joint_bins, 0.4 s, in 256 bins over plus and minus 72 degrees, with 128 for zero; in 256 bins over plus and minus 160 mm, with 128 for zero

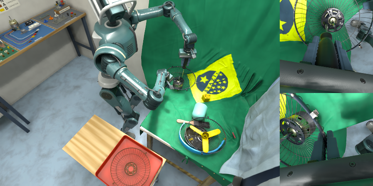R joints 71 34 -105 114 46 -56 -44, 397 -40 848, 27 30 -91, -62 -67 -41, 5. L joints 99 19 -107 85 -79 76 -21, 498 60 991, 0 -1 -100, -99 -11 0, 29. Torso joints 446. Base. Camera 328 -888 1820, -11 61 -78, 99 14 -4

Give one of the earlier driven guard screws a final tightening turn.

128 128 128 128 128 128 128 0 130 125 126 125 131 127 205 0 128 128 128 128
